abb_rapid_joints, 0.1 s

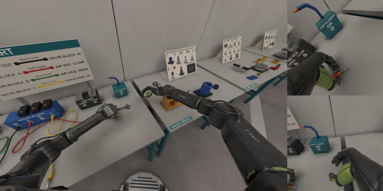R joints 69 18 -87 57 -70 26 -163, 624 38 103, -18 68 -71, 97 25 0, 28, tips 15 25 124, 24 68 125, 6 68 125, -10 40 66, -22 39 60. L joints 31 38 -50 104 15 -84 70, 492 226 15, -4 -1 -100, -92 -39 4, 27, tips 15 -26 124, 23 -67 125, 6 -68 125, -10 -40 66, -21 -39 60. Torso joints 456. Base. Camera 106 5 628, 71 4 -70, 5 -100 0
T_ROB_R: MoveAbsJ [69.4,18.3,-87.3,57.1,-69.9,26.1,-163.2], vmax, fine, tool0;
T_ROB_R: g_MoveTo 27.7;
T_ROB_R: Set_thumb [15.1,25.4,124.0];
T_ROB_R: Set_index [23.7,68.1,125.2];
T_ROB_R: Set_middle [6.4,68.1,125.0];
T_ROB_R: Set_ring [-9.5,40.3,66.0];
T_ROB_R: Set_little [-21.5,38.8,59.7];
T_ROB_L: MoveAbsJ [31.2,38.4,-49.5,104.2,14.9,-83.9,70.3], vmax, fine, tool0;
T_ROB_L: g_MoveTo 26.9;
T_ROB_L: Set_thumb [14.8,-25.7,124.2];
T_ROB_L: Set_index [23.5,-67.4,125.3];
T_ROB_L: Set_middle [6.4,-67.9,125.0];
T_ROB_L: Set_ring [-10.0,-40.1,65.8];
T_ROB_L: Set_little [-21.4,-39.1,60.1];
Set_torso [456.2];
Set_base [0.0,0.0,0.0];

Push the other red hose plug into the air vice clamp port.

T_ROB_R: g_MoveTo 28.1;
T_ROB_R: Set_thumb [15.0,25.0,124.0];
T_ROB_R: Set_index [23.6,68.3,125.0];
T_ROB_R: Set_middle [6.4,68.0,125.1];
T_ROB_R: Set_ring [-9.5,40.4,65.3];
T_ROB_R: Set_little [-21.4,38.8,59.5];
T_ROB_L: MoveAbsJ [31.2,38.3,-49.6,104.1,14.9,-83.9,70.3], vmax, fine, tool0;
T_ROB_L: g_MoveTo 27.5;
T_ROB_L: Set_thumb [14.8,-25.8,124.2];
T_ROB_L: Set_index [23.5,-68.2,125.4];
T_ROB_L: Set_middle [6.5,-68.2,125.0];
T_ROB_L: Set_ring [-10.1,-40.1,65.3];
T_ROB_L: Set_little [-21.1,-39.1,59.8];
